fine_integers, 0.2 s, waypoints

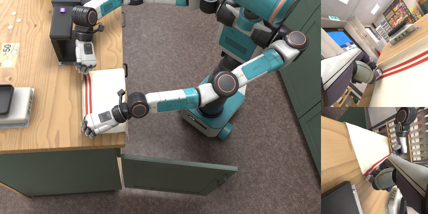R 654 -398 885, 39 -25 -89, 35 93 -11, 0, tips 34 46 118, 21 50 119, 5 32 96, -9 29 92, -21 31 87. L 826 -192 878, 48 -25 -84, -75 38 -54, 0, tips 28 -45 119, 21 -56 121, 5 -29 74, -8 -26 70, -18 -29 63. Camera 1001 204 1769, -43 -25 -87, -64 77 9
65428,-39821,88486,4437,26477,-2558,0,3436,4599,11814,2056,4953,11887,519,3193,9563,-917,2948,9183,-2108,3051,8662,82631,-19179,87844,-14403,23594,-7021,0,2802,-4473,11911,2140,-5622,12086,514,-2888,7448,-773,-2635,6991,-1750,-2932,6321

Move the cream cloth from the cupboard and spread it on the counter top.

65473,-40000,88431,4443,26477,-2557,0,3190,4900,11755,2105,4641,11764,521,3188,9563,-850,2874,9160,-2185,3066,8700,82643,-19263,87924,-14385,23591,-7026,0,2556,-5029,11694,2028,-4818,11792,516,-2885,7430,-799,-2617,6905,-1668,-2903,6486
